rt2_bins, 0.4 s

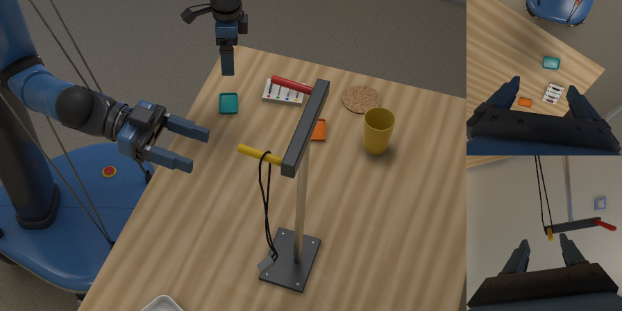R 491 -524 433, 94 -32 -11, 32 95 0, 60. L 518 -46 202, 0 0 -100, 0 100 0, 94. Base. Camera 626 -1300 1382, -6 63 -78, 100 5 -3

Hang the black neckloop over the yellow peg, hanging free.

1 128 128 128 128 128 128 91 128 128 128 128 128 128 0 128 128 128
